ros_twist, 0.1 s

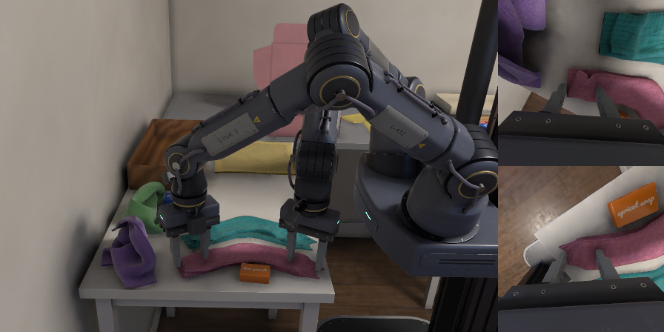R 341 193 798, 0 -1 -100, 89 -45 1, 50. L 577 195 803, 0 0 -100, -88 -48 0, 50. Base. Camera 489 971 1371, -3 -91 -42, -100 2 3

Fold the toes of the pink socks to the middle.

right_twist: {linear: {x: -0.003, y: 0.002, z: 0.012}, angular: {x: 0.00, y: 0.00, z: 0.00}}
right_gripper: {position: 0.047}
left_twist: {linear: {x: -0.008, y: 0.054, z: 0.118}, angular: {x: 0.00, y: 0.00, z: 0.00}}
left_gripper: {position: 0.047}
cmd_vel: {linear: {x: 0.000, y: 0.000}, angular: {z: 0.00}}
